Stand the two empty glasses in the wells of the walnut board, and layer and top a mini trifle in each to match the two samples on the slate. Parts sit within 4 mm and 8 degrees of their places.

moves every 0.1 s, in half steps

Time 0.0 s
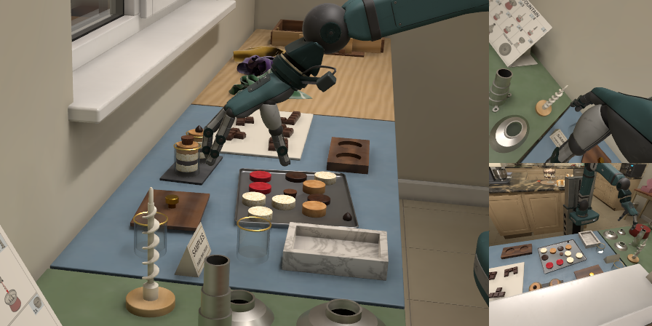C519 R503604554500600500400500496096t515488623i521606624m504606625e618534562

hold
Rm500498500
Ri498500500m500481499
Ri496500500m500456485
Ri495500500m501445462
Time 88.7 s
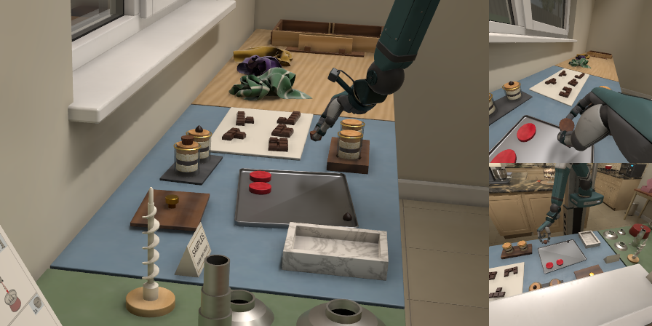C519 R546632689445583506512500599011t515529624i516566625m507544566e595513618

R574496609500522500500
R574500609500520500500
R576500609502520500500
R574506605502518500500
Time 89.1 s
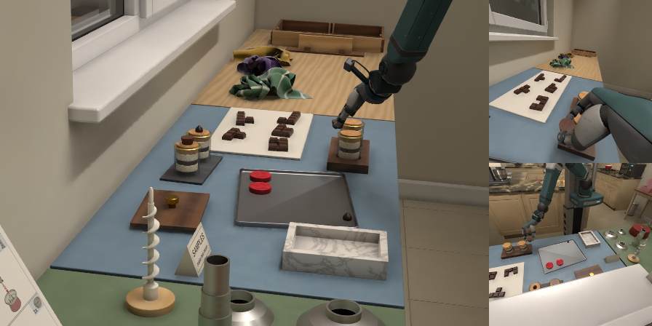C519 R561632713446583514526500596011t515529624i516566625m507544566e602518626

R567512596500516500500
R548524566500510500500
R529530535502506500500
R514522513
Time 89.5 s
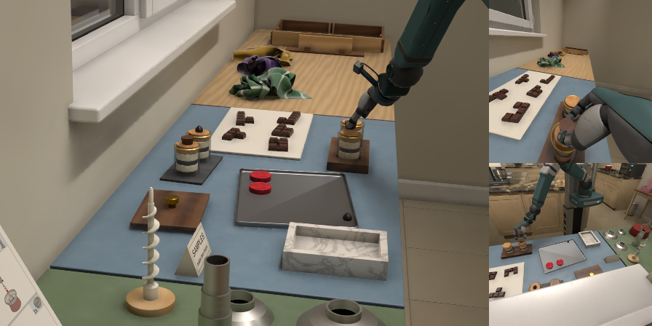C519 R569637725448583518533500594011t515529624i516566625m507544566e606526633

hold
hold
hold
R500504498t502505499i500495499m500501500
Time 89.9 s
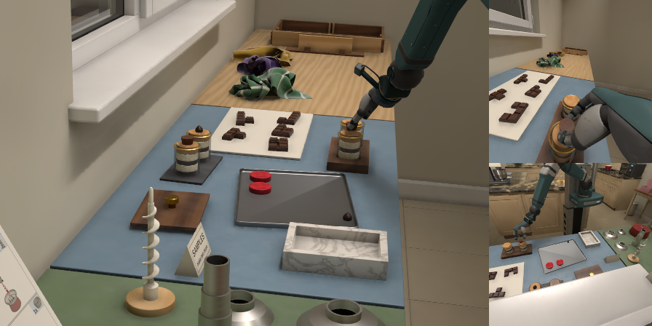C519 R570637725448583518533500594011t515529624i516566625m507544566e607527634

R498508496
R498510496
R498508498t500504499i500496499
R500504500t499501500i500499500
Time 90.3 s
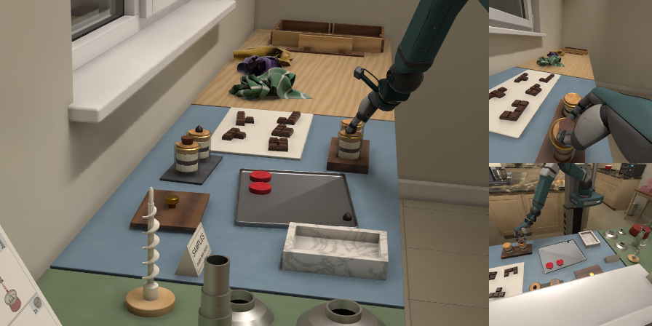C519 R569639724448583518533500594012t516529624i515567625m507544566e606528634

Rt499499500i500501500
Rt500497500i501503500
Rt500495500i500505500
Rt500491500i500507500m500499504
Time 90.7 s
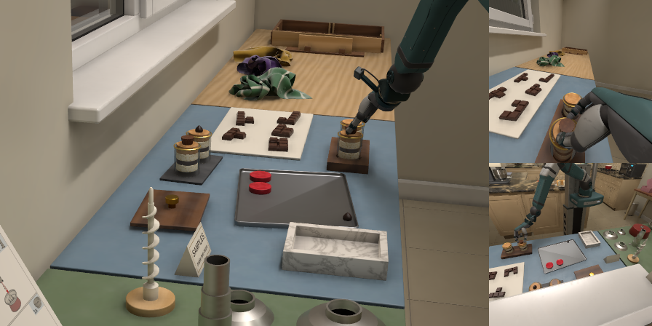C519 R569639724448583518533500594018t516525625i516571625m507544566e606528634

Rt500493500i500504500m500499505
Rt500496500i500502500m500500506
R500496500
R500482500m500500503
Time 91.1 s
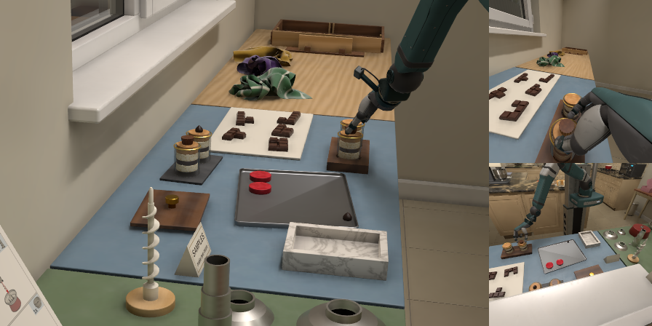C519 R569639724448583518533500594025t515519625i515574625m507544573e606528634

R500468500
R500460500
R500462500
R500478498
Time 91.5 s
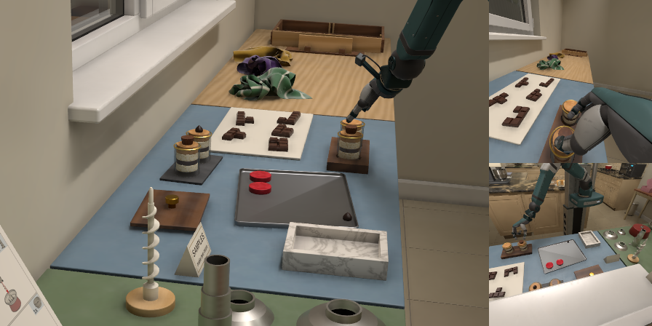C519 R569631724448583519533500594025t515519625i515574625m507543574e607523632

hold
R498500500
hold
hold
Rt499497500i499505501
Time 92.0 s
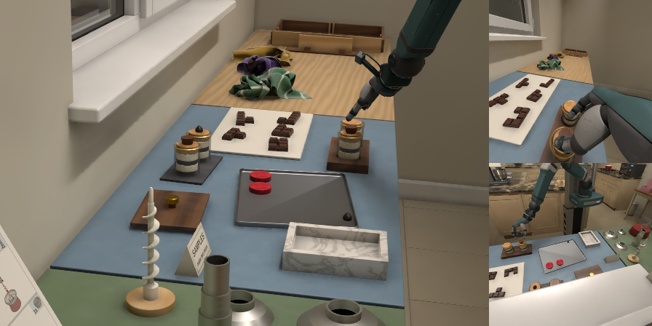C519 R569631724448583518533500594025t515519625i515574625m507543574e607523631

Rt499487502i499515502
Rt500477501i500521501
Rt501476499i501525498
Rt501482497i501517497
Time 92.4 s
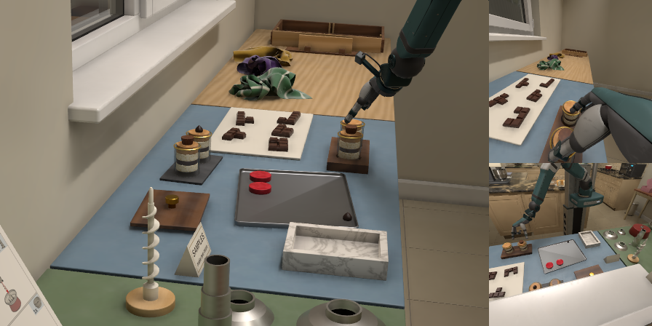C519 R569631724448583518533500594057t515498626i515596626m507543574e607523631

Rt500490497
hold
hold
hold
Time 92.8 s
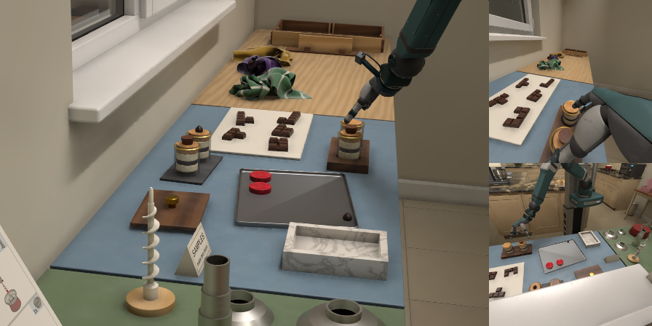C519 R569631724448583518533500594071t515488623i515606624m507543574e607523631

hold
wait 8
R498500498t500502501i500497501
R480502491500496500500t500515501i500484500
R455504480500494502500t500517499
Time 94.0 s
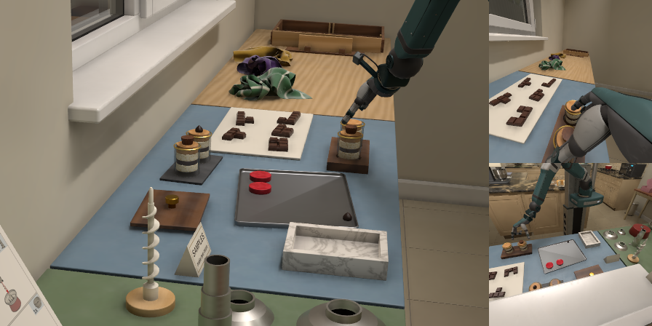C519 R566631723447583517531500595057t515497625i515594625m507543574e606523631

R428508457502490504500i499487495
R413512429502486506500t500509493i500487483
R424512403502486506500t501511485i501488484
R446510384500486506500t501510485i502491489
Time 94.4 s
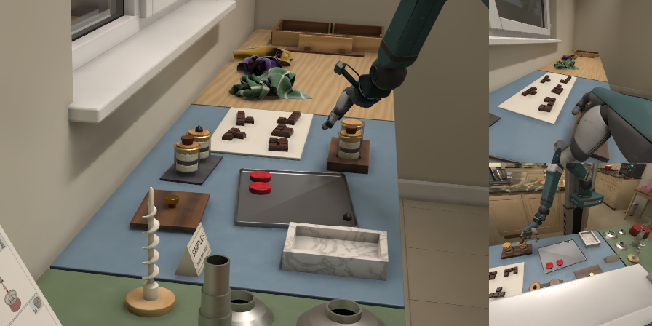C519 R551633706442581513522500597032t516513613i516577609m507543574e599521627

R471508371500488504500t501510489i501491497
R491508364500490504500t501511496i501495500
R509506366500492504500t500506499i500495500
R521504367500492502500
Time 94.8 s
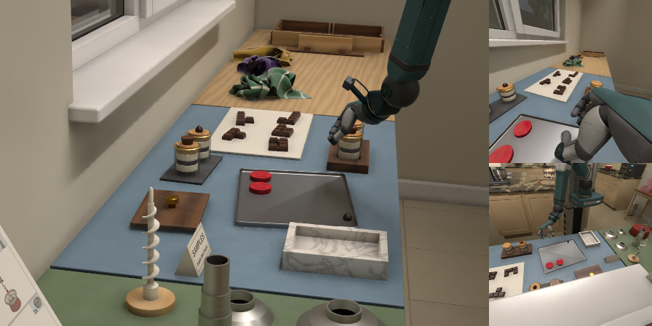C519 R551635678439579510515499599018t517523606i517570608m507543574e596513619

R527504365498492502500i500498500
R529508367498492502500
R529520371500492502500t501502500
R530538379500490502500t500500499i500498499
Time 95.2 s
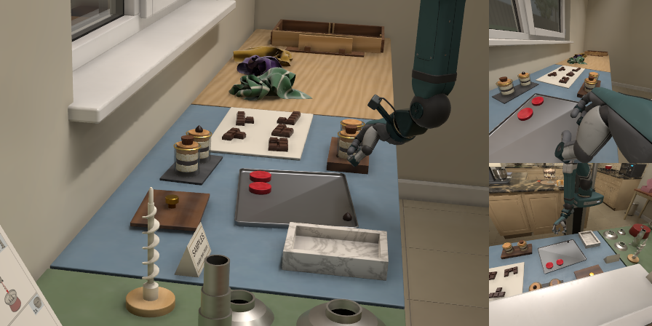C519 R558637650438578506510499600017t517524606i517568608m507543574e594510614

R524568399498492502500t500502499i500497499m500500497
R515592423498492502500t500501500i500501500m499500500
R506586456
R503562482i500502501m500500502
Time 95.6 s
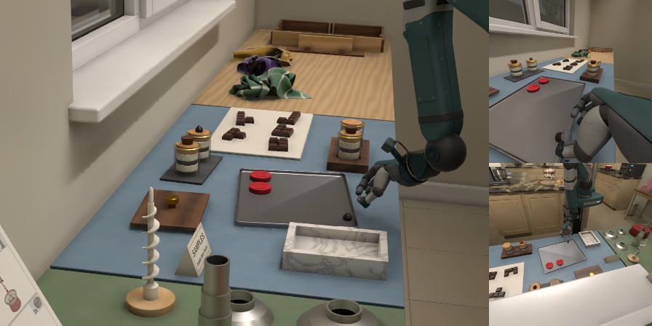C519 R562654637437578503505500600016t517525606i517569607m506543574e584528623

R502534494
hold
hold
hold
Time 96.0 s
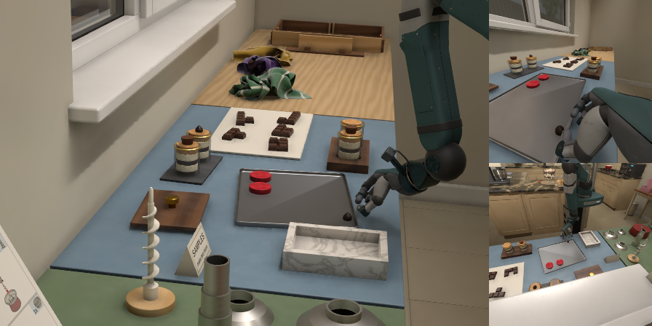C519 R562657636437578503505500600016t517525606i517569608m506543574e582533625

R478512503500496500500
R460524505500492500500
R468528503500494498500
R488526500500496500500t501505500i501495500
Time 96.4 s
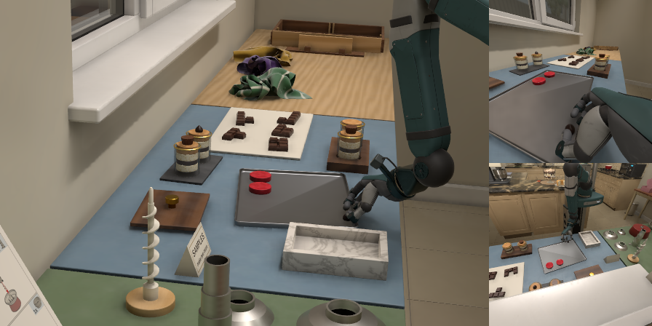C519 R556662637437578501501500600016t517525606i517569608m506543574e579536624

R498518500
R500512500500500500500i500495500
Ri500495500
R498508498t500501500i500495500
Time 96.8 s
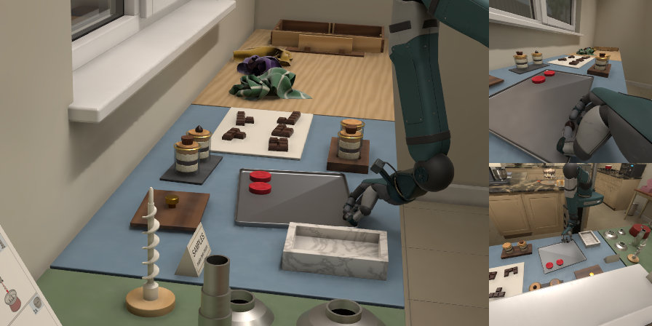C519 R556663637437578501501499600007t518530606i518562608m506543574e578539625

Rt500502500i501495500
Rt500503500i501496500
Rt500500499i500499499
Rt500502498i500497497m500500499
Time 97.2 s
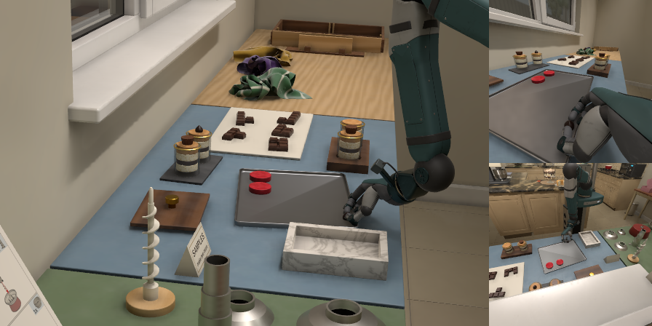C519 R557663637437578501501499600006t518531607i519560609m506543574e578539625

Rt500504497i501495496m500500497
Rt500505498i501494497
R494504496m500500497
R494498496m500500497
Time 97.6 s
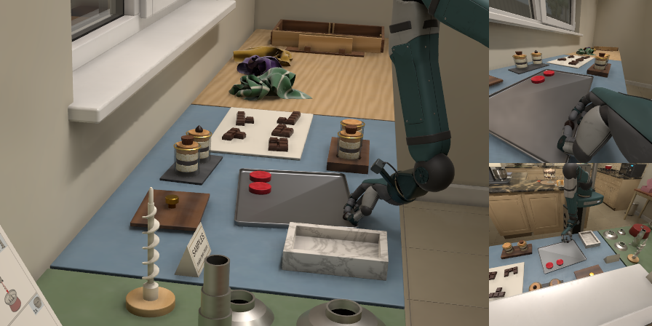C519 R557663637437578501501499600006t518531607i518560608m506544571e578539625

R494480496m500500497
R496452500m500500497
R500418512500502500500
R503396532500506500500m500500497
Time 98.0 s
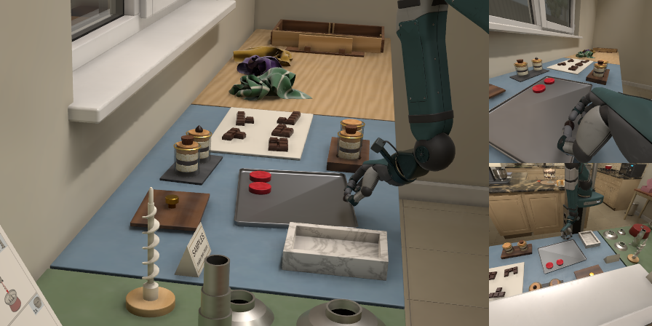C519 R556654638437578501502500600006t518531607i518560608m506544568e582528621

R508400562500512500500
R513416590500518500500m500500497
R516444611500520500500t500502498i501496498m500500497
R518468625500520500500t499501498i500497499m500501498
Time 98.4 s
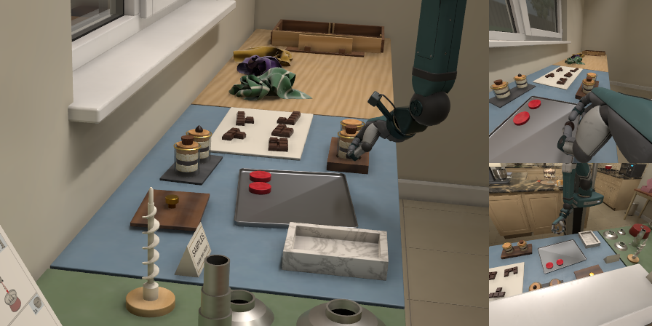C519 R559635660438578509515500599005t518531607i518560608m506544564e595509614

R521486631500520500500m500501500
R523494635500518500500t499502498i500496498
R523500633500516498500i501495498
R525502633502514498500t500504499i501494498m500500499
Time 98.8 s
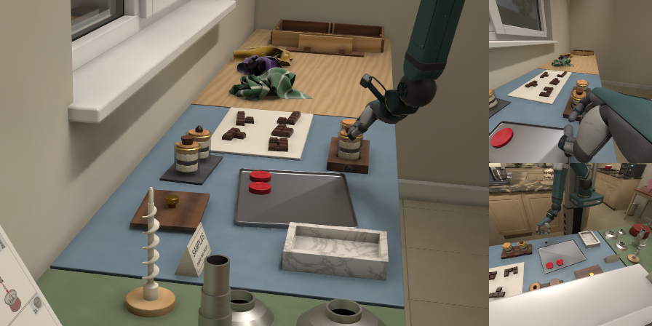C519 R562634688439578517527501596002t517533605i519556606m506545564e601512620

R525500635502514500500t501504499i501496498
R525500629500514500500t500503502i500501502m500499510
R519500581t500499501i500501501
R511502530t500501500i500499500m500500507
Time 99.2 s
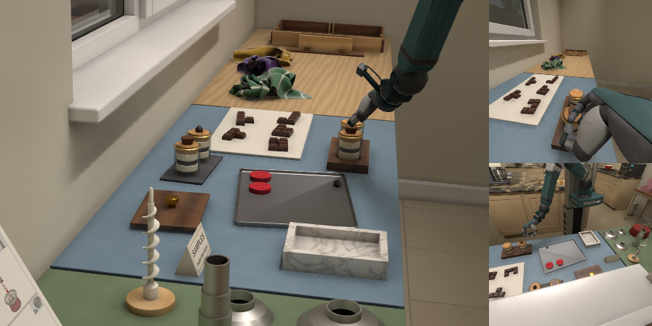C519 R565634709441578520534501594000t518536606i519556607m506543571e605519628

Rt500499500i500501500m500500503
Rt500502500i500499500m500500501
R500500500t500498501i499505501
R498506486t499489502i498514501
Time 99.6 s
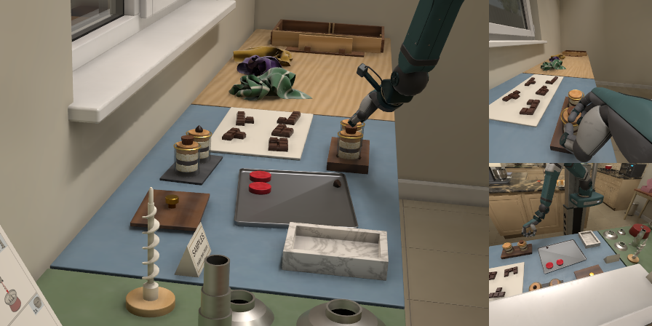C519 R566634710441578521534500594000t518535606i519558607m506543574e605519628

R495514466500498502500t499490501
R490532438502496504500t500491501
R485550412504494506500t500497500
R483568403502494506500
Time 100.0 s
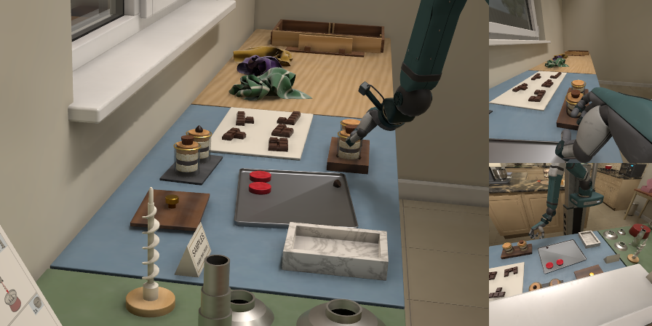C519 R563642695438576521531500595016t517525607i517569608m506543574e602521628

R483580411500494506500t500499499
R488574434500494504500
R491558458
R495534478
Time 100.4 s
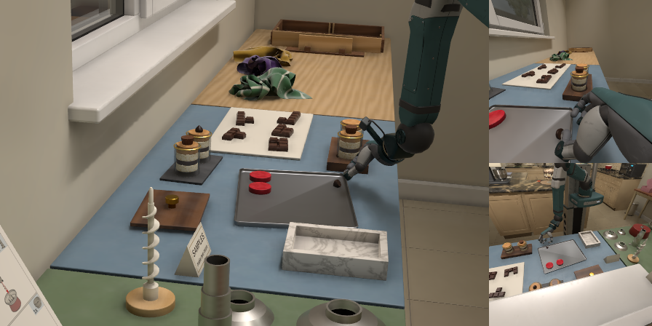C519 R561656682436574518528500596017t517525606i517569608m506543574e596531632

R498512492500498500500
hold
hold
R480512505498492492500
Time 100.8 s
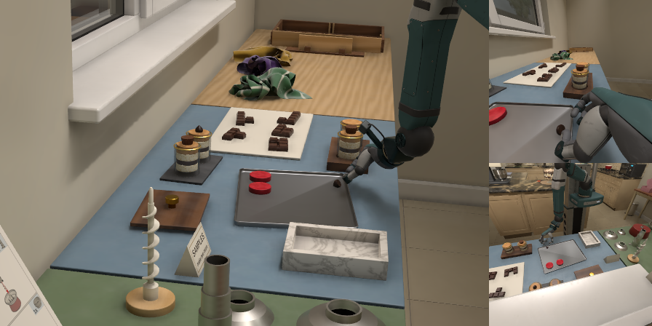C519 R561657682436575518527500596017t517524606i517569608m506543574e595533632

R464524509498486486500
R470528509498490490500
R488526504t500505500i500495500
R498518500
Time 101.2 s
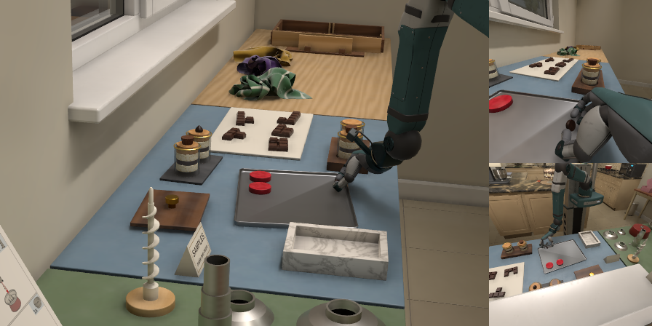C519 R556663683440579513521500598013t517527606i517567608m506543574e592537633

R498510500i501495500
R498506500500500500500t500502500i501494500
hold
R498506498t500502500i500494500
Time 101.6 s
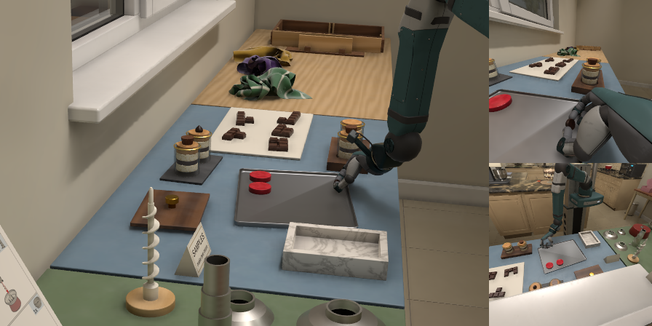C519 R556663683440579513521499598008t517530606i518561608m506543573e592538633

Rt500499500i500499499
Rt500501499i500498498m500501499
R496504498t500503498i501496497m500500497
R494492498498498498500i501497498m500500497
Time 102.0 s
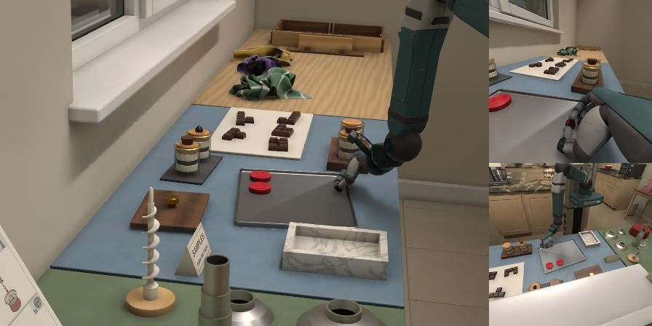C519 R556663683440579513520500598006t518531606i518560607m506544572e592538633

R488482496496496496500t500504499i501495499m500500497
R474480493492490488500t500502499i500496499m500500497
R462486491489480478500t500501500i500497500m500500497
R452492490487472470500i500497499m500500497
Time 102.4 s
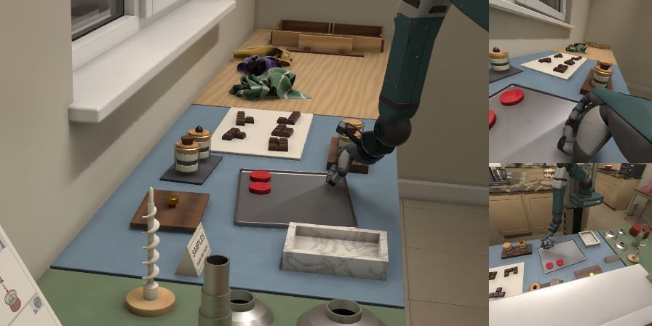C519 R551660682449586502510504599006t518531606i518560609m506543568e591532630

R448496488487466466500
R452498490489466468500t500501499i501496498
R458502492493468474500i501495497m500501499
R472510495495478482500t500502498m500501498
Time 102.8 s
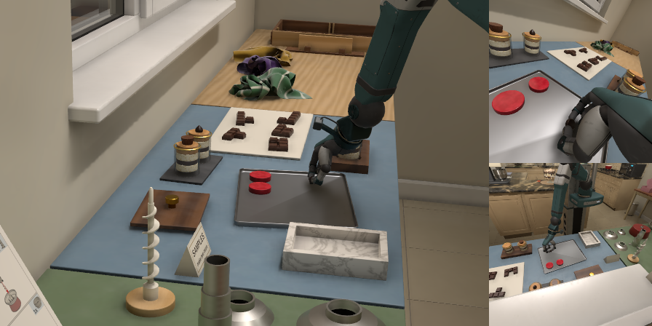C519 R542661679470594486487511599006t518531606i518560608m506544566e587530626

R484516497498488490500t500501499i501497498m500501499
R494514498t499500499m500500501
R498508498500498500500i500498499
Rt500501500i500499500m500499500
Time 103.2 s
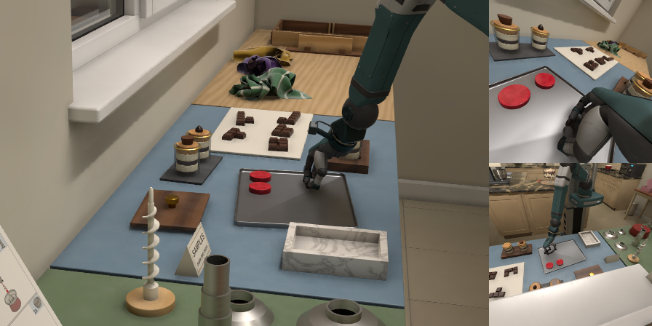C519 R541663679473595484484512598007t517531606i518560608m506544566e585532626

R500502500500500500500t500499500i499501500m500500499
R500502500t500497501i499503500
Rt500495501i500505500
Rt499491501i499510499m500500504
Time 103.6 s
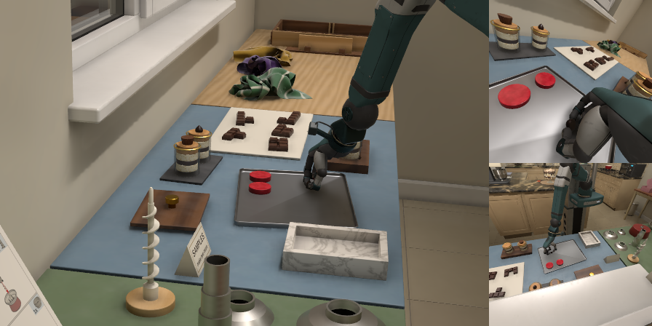C519 R541664679473595484484512598013t518527607i518565608m506544566e585532626

Rt499495500i499508500m500500506
Ri499504500m500500506
R500498500m500499505
R502486500500502502500
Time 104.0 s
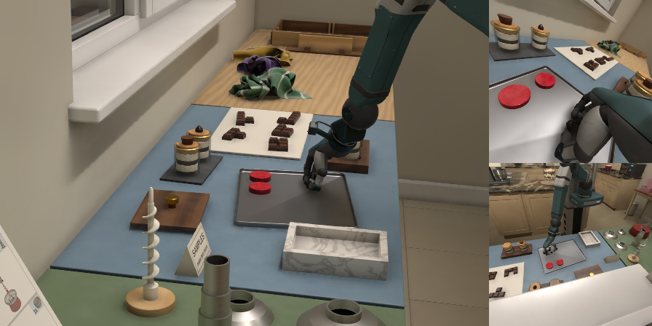C519 R541663679473595484484512598019t517523607i517571608m506543573e585532626

R504474500502504504500m500500502
R510476500504510510500
R514482499506516514500
R520488499509520520500
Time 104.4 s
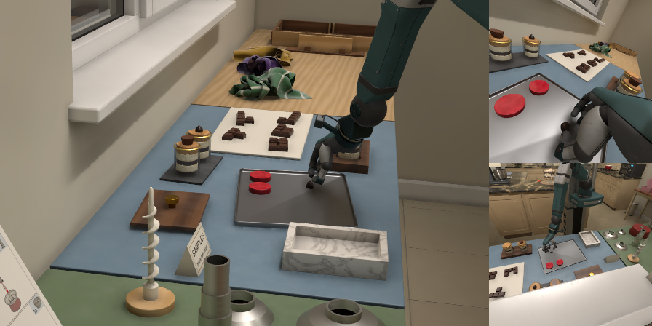C519 R543658679464593490492508599019t517523607i517570608m506544574e587529625

R524488499511522526500
R522492499511518522500
R516494499509512516500
R508498500504506508500
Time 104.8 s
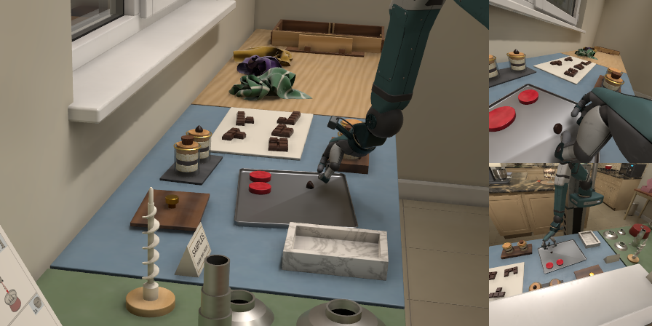C519 R546656679450587501503500600019t517523607i517570608m506544574e589528626

hold
hold
R496500500500492492500t500502499i500498499
R490502500501484484500t501504499i501496499m500500497
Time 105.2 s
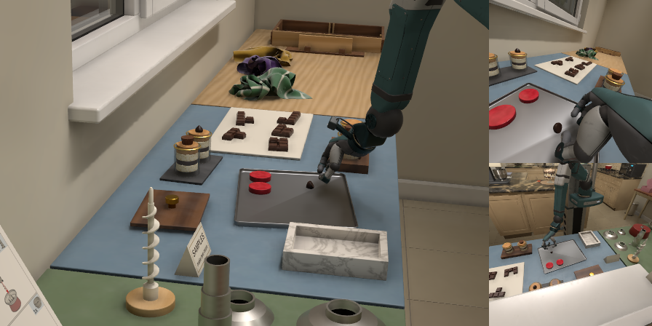C519 R546657679454589500500500600018t517524606i517569607m506544574e589528626

R484504501503472474500t500502500i500499500m500499500
R482506501503464466500t500503499i500498499m500500499
R482504499505464468500t500499500i500499500m500500501
R484504499505468474500t500499500i500500501m500500501
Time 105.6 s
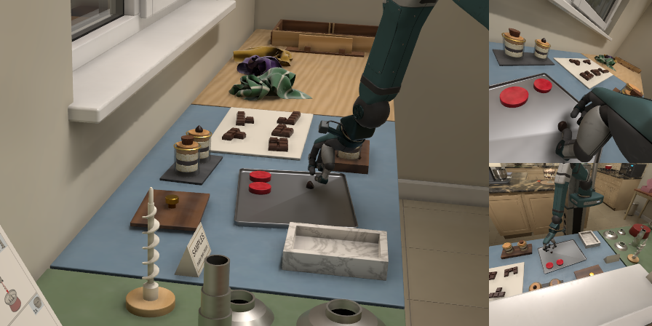C519 R543658679475597494475500597015t517526606i517567607m506543573e587528625

R486506501505472480500i500501501
R490510500505476484500m500500501
R492520500504484490500
R496528498502490494500
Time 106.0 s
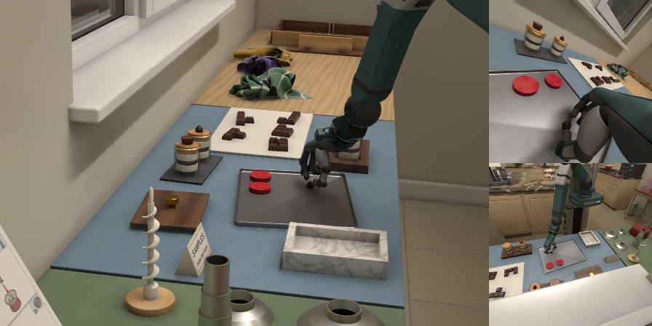C519 R542662679487599494460500592016t517525606i517568608m506543574e586530625

R498524498
R500512500
R500504500
R500502500
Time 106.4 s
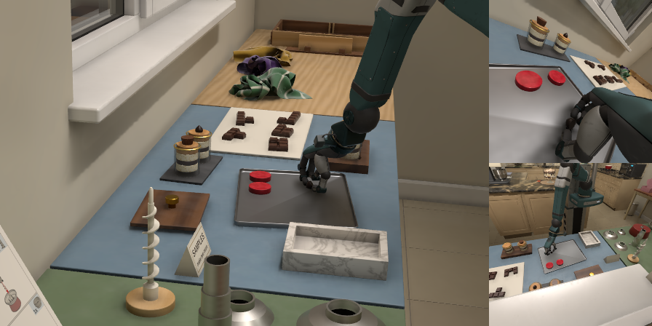C519 R542664679487599494459500591016t517525606i517568608m506543574e585533626

hold
hold
Rt501505500i501495500
hold
Ri500495500
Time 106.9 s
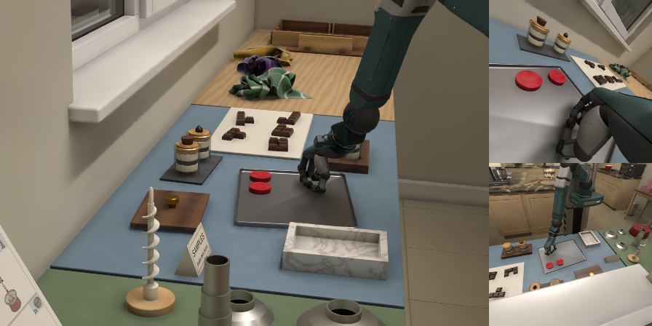C519 R542664679487599494459500591011t517528606i518565608m506543574e585533626

Rt500502500i500495500
Ri500495500
Rt500502500i501495500
Rt500499499i500499499
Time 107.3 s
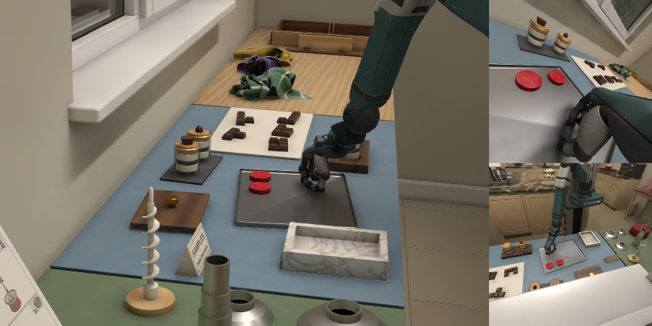C519 R542664679487599494459500591007t517530607i518560608m506543574e585533626

Rt500500499m500500497
Rt500503499i500497499
Rm500500497
Rm500500497
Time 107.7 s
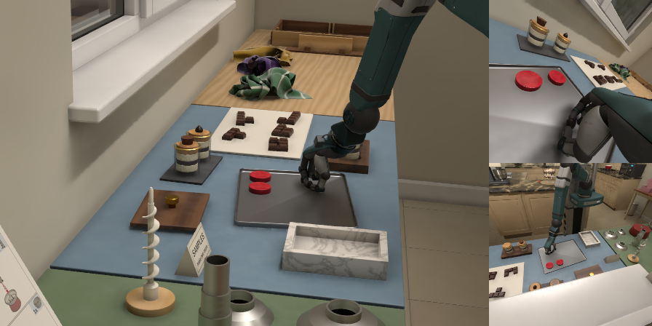C519 R542664679487599494459500591006t518531606i518560608m506543571e585533626

hold
Rt500501499m500500498
hold
hold
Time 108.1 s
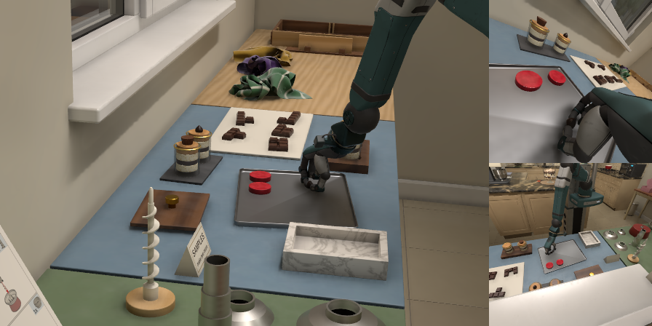C519 R542664679487599494459500591006t518531606i518560609m506543569e585533626

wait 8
Ri500500499m500500501
Rt500498500i500504500m500500503
Rt501497500i500504500
Rm500500503
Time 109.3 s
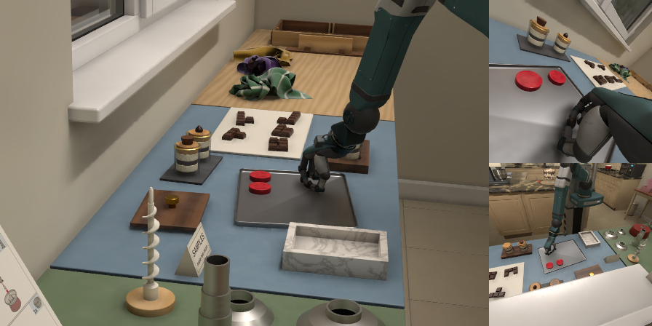C519 R542664679487599494459500591009t518530606i518563608m506543571e585533626

Rm500500503
Rt501500500
Rm500501502
Rt501502500i500498500
Rt500504499i500495499
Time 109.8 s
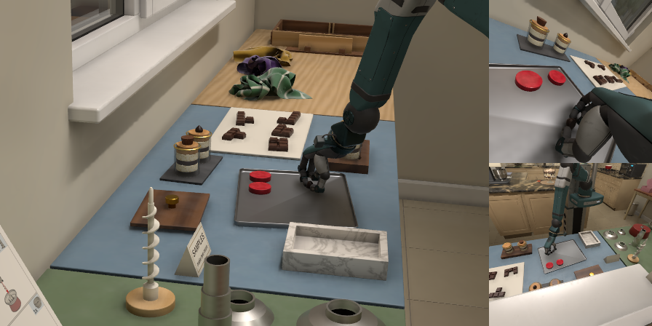C519 R542664679487599494459500591010t519529606i518564608m506544574e585533626

Rt500505499i501493499m500500501
Rt499504499
Rt498503499
Rt497503499
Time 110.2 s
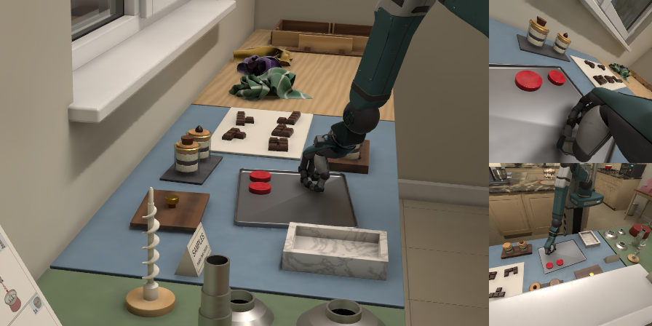C519 R542664679487599494460500591006t518531606i518560609m506544575e585533626

Rt496504500i502496499
Rt496504499i504496498m500500501
Rt495504499i504495498
Rt496505499i504494499
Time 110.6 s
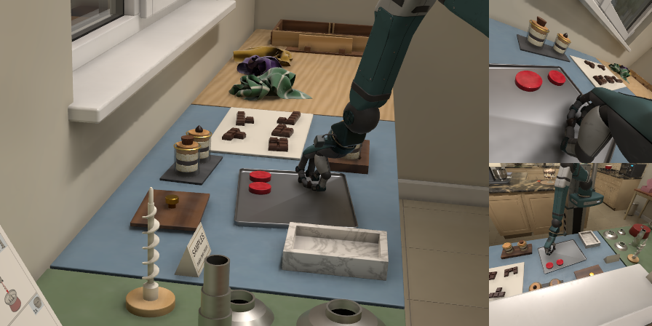C519 R542664679487599494459500591004t513533606i522560609m506544576e585533626

Rt497505499i503494499
hold
Rt497500500i502500500
Rt495496501i504505501
